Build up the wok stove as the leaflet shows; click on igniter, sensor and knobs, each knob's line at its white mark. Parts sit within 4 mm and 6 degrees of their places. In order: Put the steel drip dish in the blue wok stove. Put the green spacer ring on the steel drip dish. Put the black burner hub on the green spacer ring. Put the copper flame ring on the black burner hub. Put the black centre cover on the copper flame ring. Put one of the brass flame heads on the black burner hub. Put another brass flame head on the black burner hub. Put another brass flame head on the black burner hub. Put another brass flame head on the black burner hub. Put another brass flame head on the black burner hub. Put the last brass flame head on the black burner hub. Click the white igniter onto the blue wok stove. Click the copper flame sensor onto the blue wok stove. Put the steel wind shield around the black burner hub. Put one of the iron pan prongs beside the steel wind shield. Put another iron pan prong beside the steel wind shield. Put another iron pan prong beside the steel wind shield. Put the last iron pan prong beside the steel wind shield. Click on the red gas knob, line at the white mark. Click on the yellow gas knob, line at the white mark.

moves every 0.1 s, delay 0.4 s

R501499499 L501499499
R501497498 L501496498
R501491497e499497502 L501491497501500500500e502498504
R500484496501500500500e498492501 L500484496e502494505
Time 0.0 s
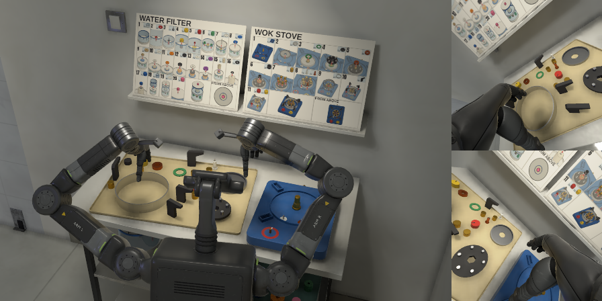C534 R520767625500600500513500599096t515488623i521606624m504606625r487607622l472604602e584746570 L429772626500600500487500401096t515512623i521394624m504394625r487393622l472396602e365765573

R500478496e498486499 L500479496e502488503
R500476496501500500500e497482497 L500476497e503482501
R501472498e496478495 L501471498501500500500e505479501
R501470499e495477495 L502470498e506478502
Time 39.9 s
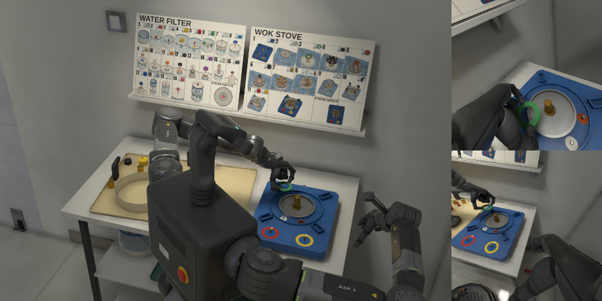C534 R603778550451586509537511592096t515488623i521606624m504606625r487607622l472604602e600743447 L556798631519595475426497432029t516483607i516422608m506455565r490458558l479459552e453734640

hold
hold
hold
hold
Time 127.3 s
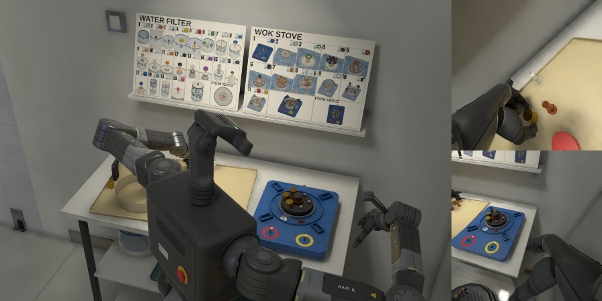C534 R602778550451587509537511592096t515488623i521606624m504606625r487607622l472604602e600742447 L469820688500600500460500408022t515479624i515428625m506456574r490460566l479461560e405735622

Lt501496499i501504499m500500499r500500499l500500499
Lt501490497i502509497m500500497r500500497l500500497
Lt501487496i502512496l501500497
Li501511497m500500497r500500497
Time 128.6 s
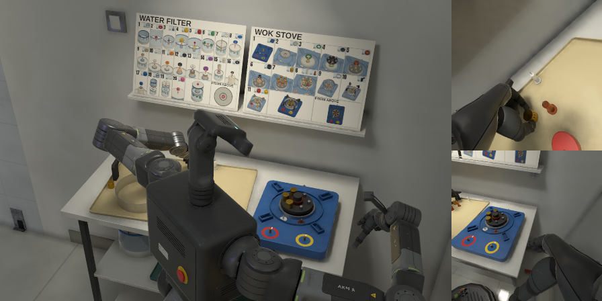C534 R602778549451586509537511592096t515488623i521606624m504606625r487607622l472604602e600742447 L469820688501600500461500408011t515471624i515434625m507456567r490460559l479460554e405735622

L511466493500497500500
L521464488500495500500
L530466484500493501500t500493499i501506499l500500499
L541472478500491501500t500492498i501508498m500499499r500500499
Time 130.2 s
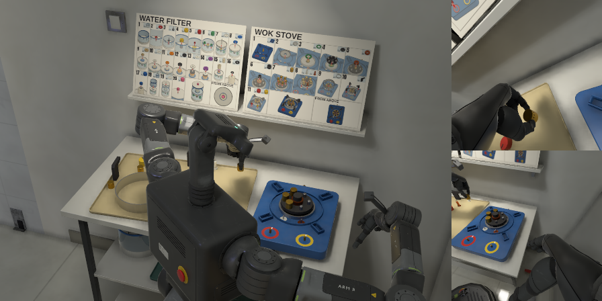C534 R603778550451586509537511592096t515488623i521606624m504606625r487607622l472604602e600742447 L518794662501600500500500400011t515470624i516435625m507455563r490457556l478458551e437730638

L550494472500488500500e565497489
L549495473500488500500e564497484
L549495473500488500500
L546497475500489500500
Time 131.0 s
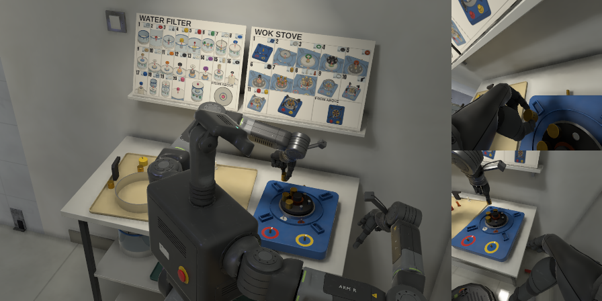C534 R603778549451586509537511592096t515488623i521606624m504606625r487607622l472604602e600742447 L559790641500600500533500406011t515470624i516435625m507455563r490457556l478458551e488728634

L511515494500497500500
L504511498
Lt502491498i501509498r500500499
L498499501500500499500t501495499i500505499
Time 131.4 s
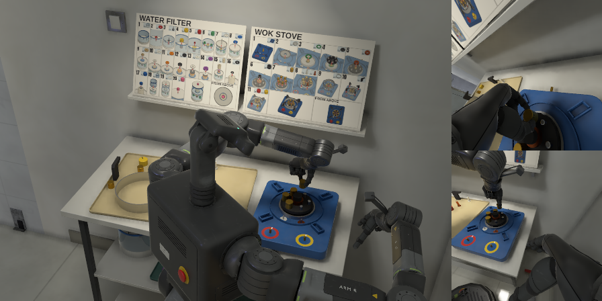C534 R603778549451586509537511592096t515488623i521606624m504606625r487607622l472604602e600742446 L573792633500600501543501410011t515470624i516435625m507455563r490457556l478458551e506731624

Lm500500501r500500501
Lm500501502r500501501l501501501
L499499500
Le502497499
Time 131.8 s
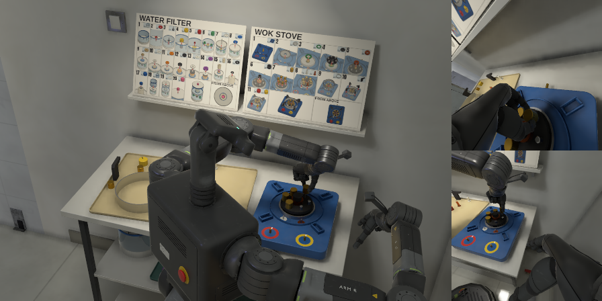C534 R603778549451586509537511592096t515488623i521606624m504606625r487607622l472604602e600742446 L575796632500600501545501411011t515470624i515434625m507455563r490457556l478458551e510734621

L498499500
L497499501
hold
L498499500
hold
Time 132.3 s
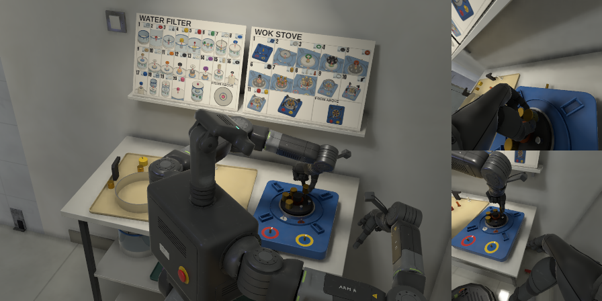C534 R603778549451586509537511592096t515488623i521606624m504606625r487607622l472604602e600742446 L575796632500600501545501411011t515471624i515434625m507456564r490458557l478459552e510734621

hold
L499500499
L499502499
L499504499499500500500
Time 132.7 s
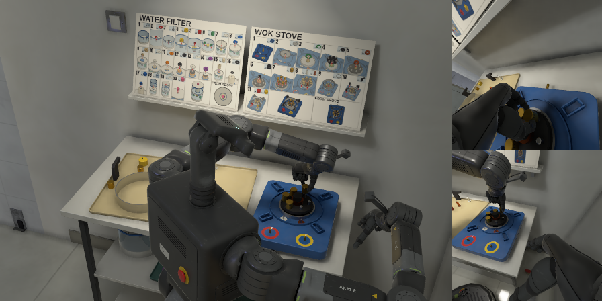C534 R603778549451586509537511592096t515488623i521606624m504606625r487607622l472604602e600742446 L575796632500600501545501411011t515471624i515434625m507456564r490458557l478459552e509733622

L498505499
L498505500
L499505500
L499505500
L499505500
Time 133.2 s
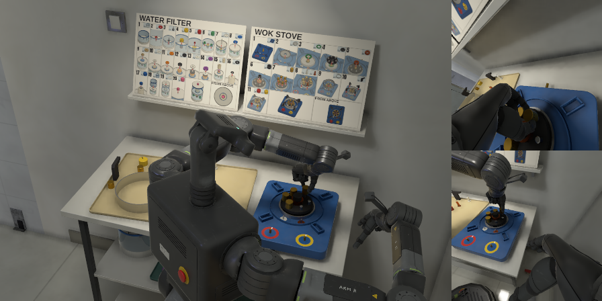C534 R603778549451586509537511592096t515488623i521606624m504606625r487607622l472604602e600742446 L575797632500600501545501411011t515471624i515434625m507456564r490458557l478459552e510734622

L499505500
L499505500
L499505500
L499504500
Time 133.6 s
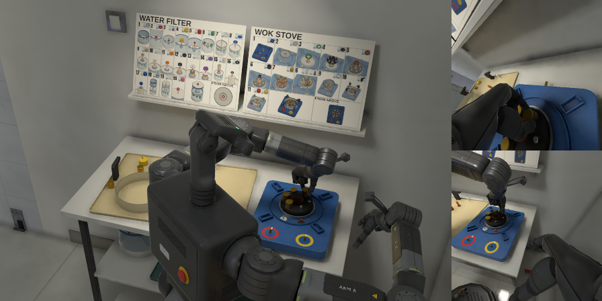C534 R603778549451586509537511592096t515488623i521606624m504606625r487607622l472604602e600742446 L575800632500600500545500411011t515471624i515434625m507456564r490458557l478459552e510735621

hold
Lt500493498i502508498r500500501
L498501499t500492498i502509498m500499500r500499500
Lt500490498i502510498m500499499r500499499l500499499
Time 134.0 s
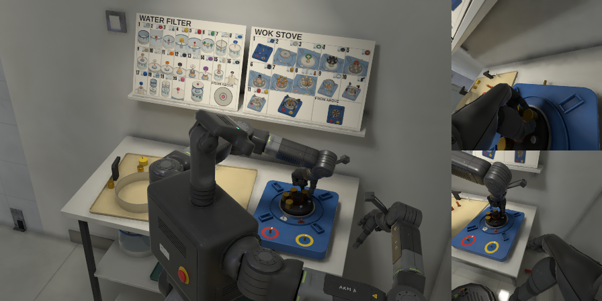C534 R603778549451586509537511592096t515488623i521606624m504606625r487607622l472604602e600742446 L575802632500600500545500411011t515471624i515434625m507456564r490458557l478459552e510737621

Lt500489497i501512497
Lt500491498i501510498
L498501500t500497499i500504499
Lt500501500i500499500m500500501r500500501l500501501
Lt500502500i500499500
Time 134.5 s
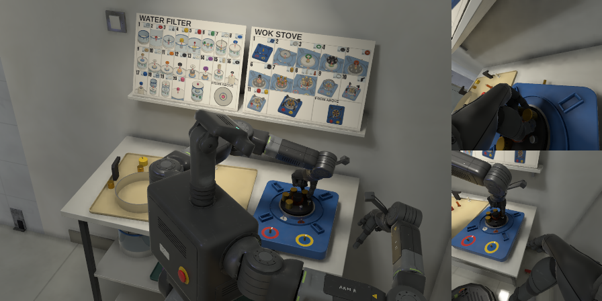C534 R603778549451586509537511592096t515488623i521606624m504606625r487607622l472604602e600742446 L575802632500600500545500411010t515470624i516434625m507455564r490457557l478459552e510737621

L499500500t500502500i500498500
L499497500t500503500i500498500
L499495500t500506500i500495500m500501501r500501501l501500501
L498488500t500506500m500501505r500500503
L496482501m500501507r500502505l501502503
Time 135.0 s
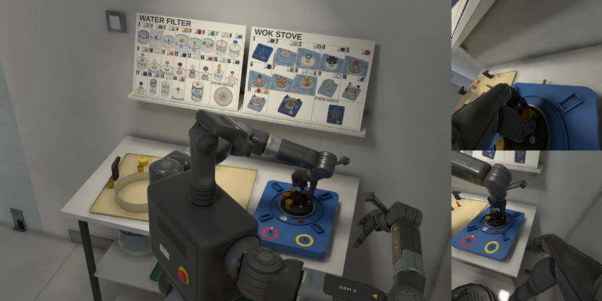C534 R603778549451586509537511592096t515488623i521606624m504606625r487607622l472604602e600742446 L575803632500600500545500411013t515471624i516433625m507455564r490457557l478459552e510737621

L489477504500499499500r500500504l501503503
L479477508t500501500m500500504r500500502l500501505e482485514
L466483513500498500500m500500503r500500502e470484520
L455491518500498500500i499500500l500499503e465483522
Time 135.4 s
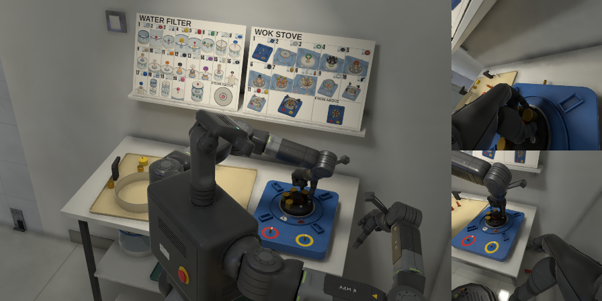C534 R603778549451586509537511592096t515488623i521606624m504606625r487607622l472604602e600742446 L574801632500600500545500411020t515477624i516428625m507456566r490458559l478459553e510736621

L448498521500497500500r500500502e458487523
L446501521500497500500r500500502e455492521
L445504521500497501500r500501501
L446504521500497501500r500501501
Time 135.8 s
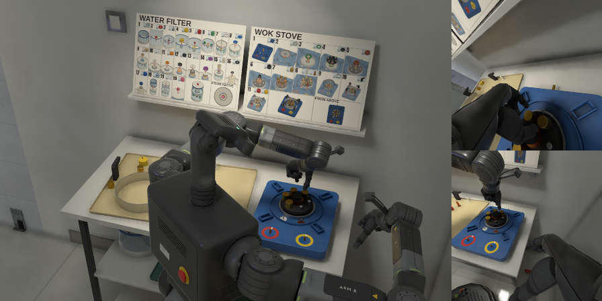C534 R603778549450586509537511592096t515488623i521606624m504606625r487607622l472604602e600742446 L568793634501600501546500411022t515479624i516428625m507456573r490458563l478461558e503731627

L446504521499497501500
L447504520499497500500
L445504521500497500500
L446504520500497500500e448501503
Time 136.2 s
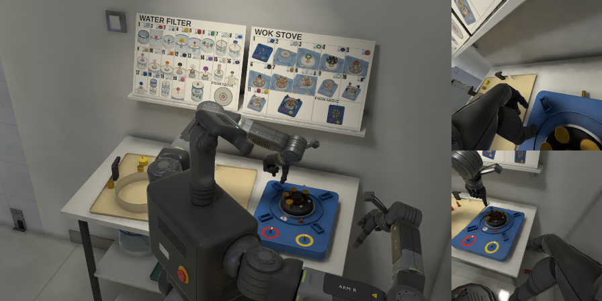C534 R603778549451586509537511592096t515488623i521606624m504606625r487607622l472604602e600742446 L547793643501600501549500413022t515479624i515427625m507456574r490459565l479461559e484727636

L446504520500497501500e451500499
L447505520500497501500
L446504521500497500500
L446507520500497500500
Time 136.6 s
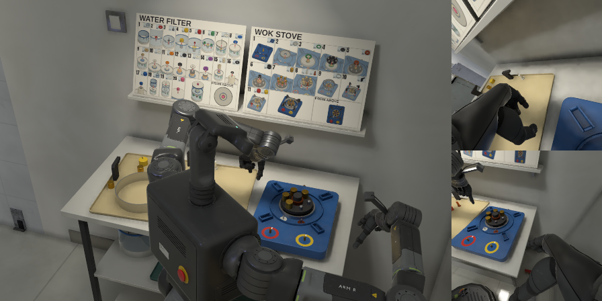C534 R603778549451586509537511592096t515488623i521606624m504606625r487607622l472604602e600742447 L525796652501600500553500415022t515479624i515427625m507456574r490459566l479461559e463729640

L446506520500497500500
L447506520500497500500
L447506520501497501500
L447506520501497501500
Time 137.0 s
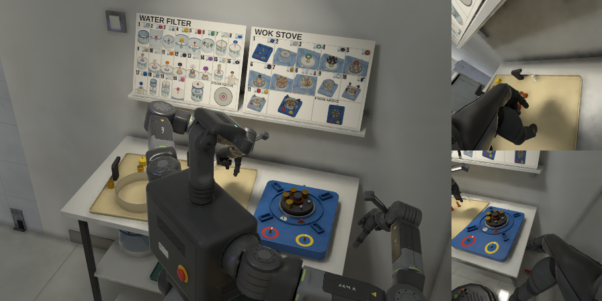C534 R603778549451586509537511592096t515488623i521606624m504606625r487607622l472604602e599742447 L504798660501600500556500417022t515479624i515427625m507456574r490459566l479461559e442729639

L447506520501497500500e461508479
L447506520500497500500e463508477
L446507520500497500500e467507476
L448507520500497500500e473503479
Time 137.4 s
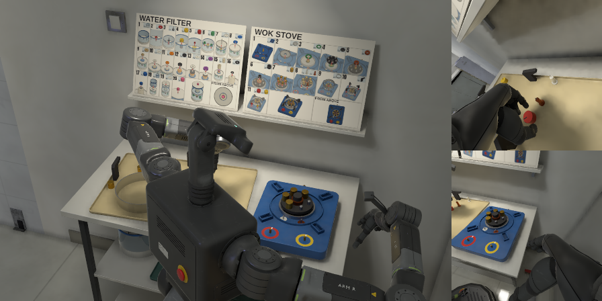C534 R603778550451586509537511592096t515488623i521606624m504606625r487607622l472604602e600742447 L483801669500600500560500420022t515479624i515427625m507456574r490459566l479461559e423732633

L447508520501497500500e476503480
L448508520501497500500e480502481
L448508519501497500500e483502483
L448508519500497501500e486502486
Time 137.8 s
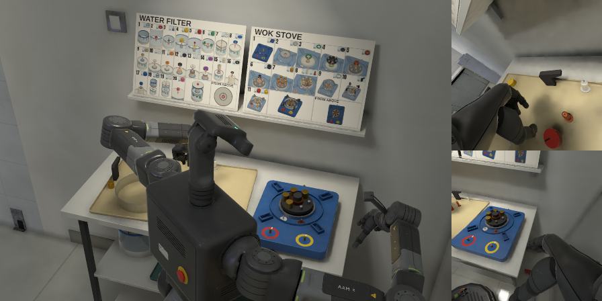C534 R602778550451586509537511592096t515488623i521606624m504606625r487607622l472604602e600743447 L461804677500600500563500422022t515479624i515427625m507456574r490459566l479461559e408735624

L451508518500497501500e489502489
L455507517e492501492
L461506515501498500500e494500495
L466506513501498500500e497500497
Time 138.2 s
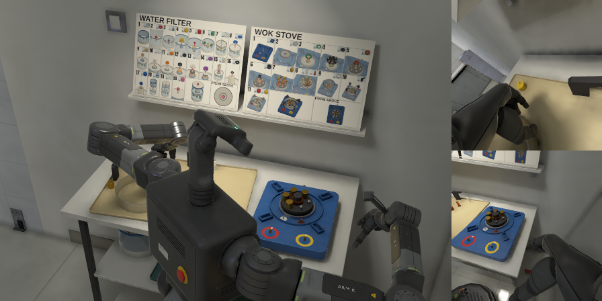C534 R602778549451587509537511592096t515488623i521606624m504606625r487607622l472604602e600742447 L443807685501600500566500424022t515479624i515427625m507456574r490459566l479461559e399736616

L473508510501498500500e499501500
L480509508e501501502
L489506504e501501502
Le501500502
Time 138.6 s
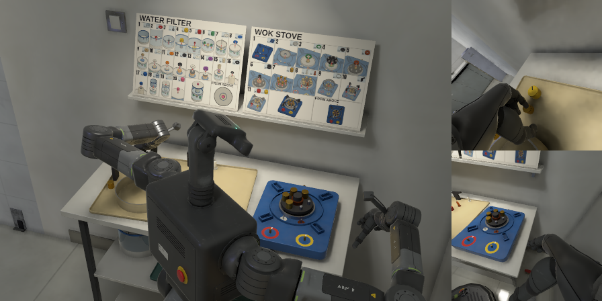C534 R602778549451587509537511592096t515488623i521606624m504606625r487607622l472604602e600742447 L422811693500600500568500427022t515479624i515427625m507456574r490459566l479461559e396736613

hold
L501499499
hold
L501501499
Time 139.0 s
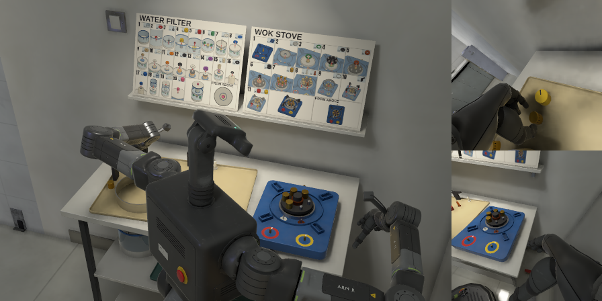C534 R602778549451587509537511592096t515488623i521606624m504606625r487607622l472604602e600743447 L413815696500600500569500428022t515479624i515427625m507456574r490459566l479461559e396736613

L502503499499499500500
L502507499
L502509499
L501509499
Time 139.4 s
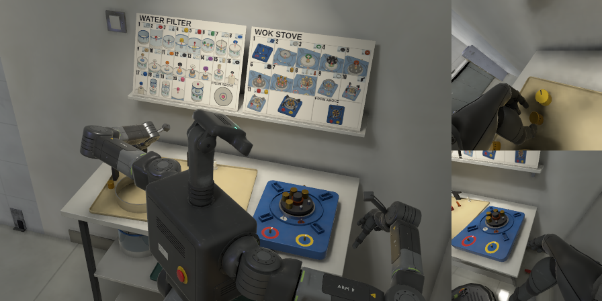C534 R602778549451587509537511592096t515488623i521606624m504606625r487607622l472604602e600742447 L413815696500600500569500428022t515479624i515427625m507456574r490459566l479461559e396736613

L500508499
L501506500
hold
hold
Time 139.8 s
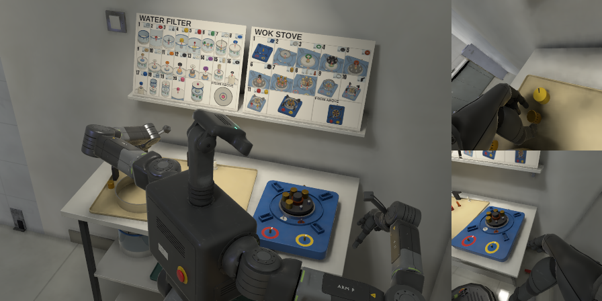C534 R602778549451587509537511592096t515488623i521606624m504606625r487607622l472604602e600742447 L413818696500600499570499429022t515479624i515427625m507456574r490459566l479461559e397736614

L500498499
hold
hold
hold
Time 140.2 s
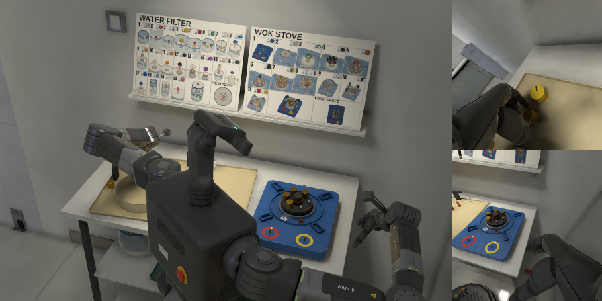C534 R602778549451587509537511592096t515488623i521606624m504606625r487607622l472604602e600742447 L413821696500600500570500429022t515479624i515427625m507456574r490459566l479461559e399736615

L502499499
hold
L502498499
hold
hold
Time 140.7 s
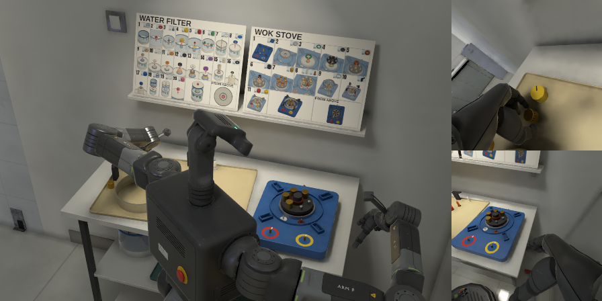C534 R602778549451587509537511592096t515488623i521606624m504606625r487607622l472604602e600742447 L413821696500600500570500429022t515479624i515427625m507456574r490459566l479461559e398736615

hold
Lt500496500i500506500
Lt500490500i501511500
Lt500489500i501511500
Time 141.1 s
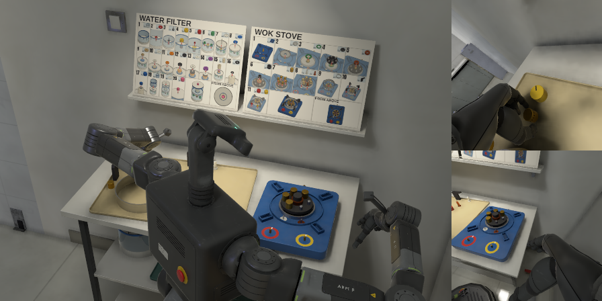C534 R602778549451587509537511592096t515488623i521606624m504606625r487607622l472604602e600742447 L413820696500600500570500429022t515479624i515427625m507456574r490459566l479461559e398736615

Lt500497500i500504499
Lt501494498i501508497m500500498r500500498l500500498
Lt501488496i502513495m500500497r500500497
Lt501487496m500500497l501500497
Lt501486496m500500497r500500497
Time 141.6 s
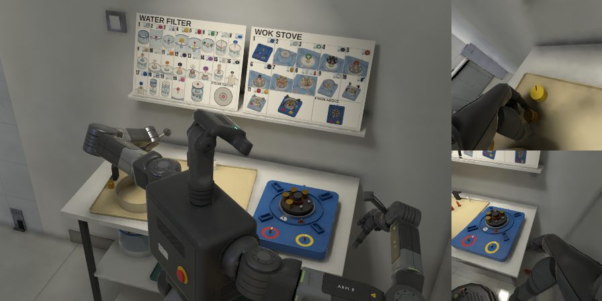C534 R602778549451587509537511592096t515488623i521606624m504606625r487607622l472604602e600742447 L413820696500600500570500429012t515472625i515435626m507456574r490459566l479461559e398736615

Li502512497m500500497r500500497l501499498
Lm500500497l501499498
Lm500500497r500500497l500500498
L501498499m500500497l500500498
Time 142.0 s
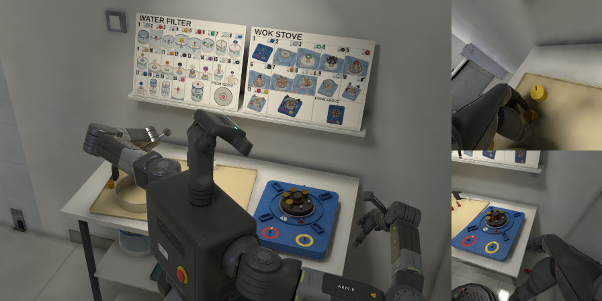C534 R602778549451587509537511592096t515488623i521606624m504606625r487607622l472604602e600742447 L413821696500600500570500429011t515472624i515437625m507456571r490460563l479461557e398736615

L502491499
L504482498500501500500m500500497r499499498l500499498
L513477493500504500500e491502491
L524477488500507500500e491503490
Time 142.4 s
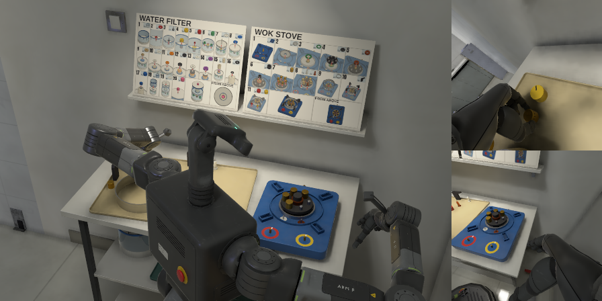C534 R602778549451587509537511592096t515488623i521606624m504606625r487607622l472604602e600742447 L413821696500600500570500429010t515471624i516436625m507456567r491460559l479460554e398736615

L537479483501510500500m500499499r500499499l500499499
L545482480500512501500
L550485477500514501500
L554486475500515500500t502487497r500499499
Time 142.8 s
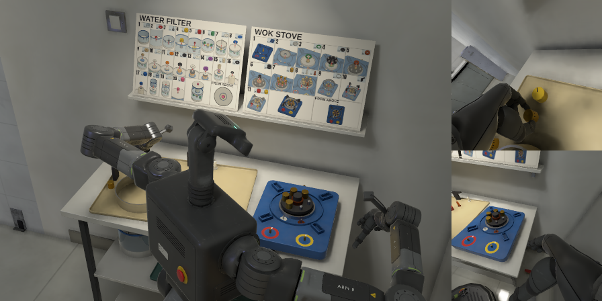C534 R602778549451587509537511592096t515488623i521606624m504606625r487607622l472604602e600742447 L417814694500600499568499426010t515471624i516436625m507456564r490459557l479459552e396736613

L554487475500516500500
L554488475499516500500e507501509
L554488475499515500500e510502511
L554489475500515500500e513501513
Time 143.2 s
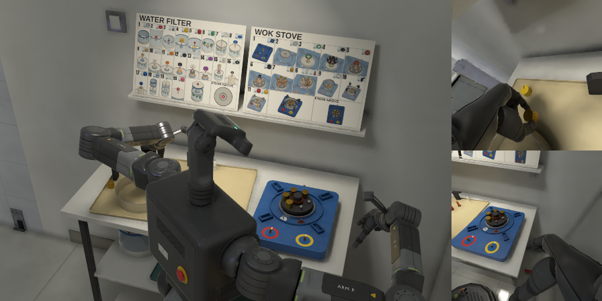C534 R602778549451587509537511592096t515488623i521606624m504606625r487607622l472604602e600742447 L435808686499600500554501416011t515471624i516436625m507455563r490458556l478458551e395736611

L555489475500515500500
L555489475500516500500
L554489475499515500500
L554489475500515500500
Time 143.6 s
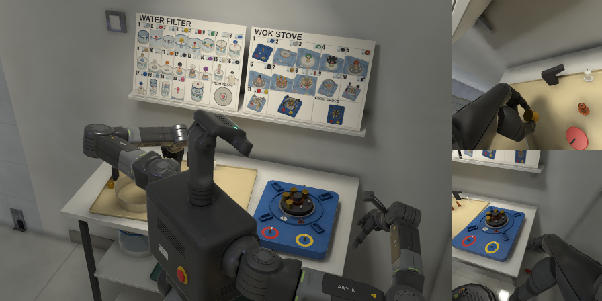C534 R602778549451587509537511592096t515488623i521606624m504606625r487607622l472604602e600742447 L456803676499600500535500406011t515471624i516436625m507455563r490457556l478458551e397736614

L554490475500515500500
L554490475500516500500
L555490474500516500500
L555490474500516500500
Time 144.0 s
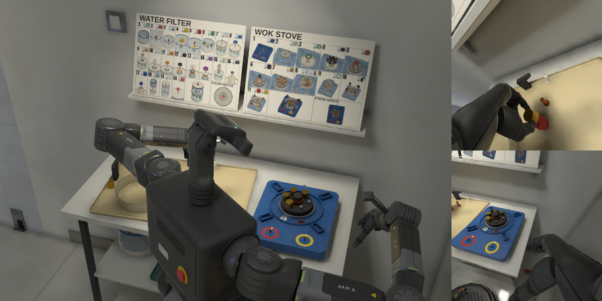C534 R602778549451587509537511592096t515488623i521606624m504606625r487607622l472604602e600742447 L478799667499600500514501401011t515471624i516436625m507455563r490457556l478458551e405735621

L554491474500515499500e541492520
L555491475500515499500e545493517
L554491476500515500500e546493515
L554492474499516500500e548494512
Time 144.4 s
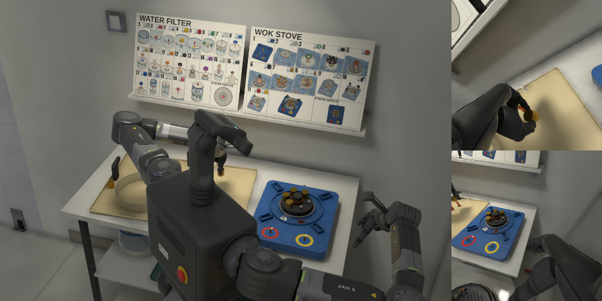C534 R602778549451587509537511592096t515488623i521606624m504606625r487607622l472604602e600742447 L499796657499600501493501400011t515471624i516436625m507455563r490457556l478458551e418733630

L554492474500516500500e546493510
L553492474500516499500e547495506
L553492475500516500500e546495504
L553491475500515499500e546494501
